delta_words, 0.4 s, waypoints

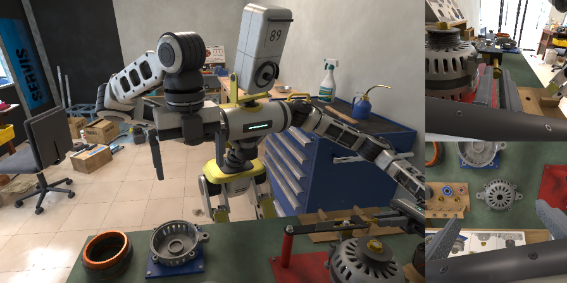R -50 235 392, 0 100 0, 94 0 34, 110. L 438 472 476, -100 1 -9, -9 14 99, 11. Base. Camera 594, -1 42 91, 100 3 0

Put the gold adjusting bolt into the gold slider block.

R right 0 L left 10 near 1 close 11 B500500500
